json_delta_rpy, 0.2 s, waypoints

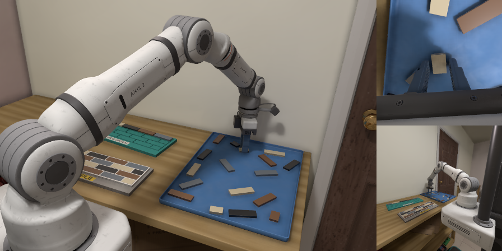R 722 -212 24, 1 0 -100, -92 -39 0, 31. Base. Camera -263 -399 549, 84 34 -42, 39 -92 4

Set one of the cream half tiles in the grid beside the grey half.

{"arm": {"position": {"x": 0.3, "y": -0.5, "z": -2.8}, "rotation": {"roll": 0.0, "pitch": -0.1, "yaw": 0.0}}, "base": {"forward": -0.1, "left": 0.0, "turn_left": 0.0}}
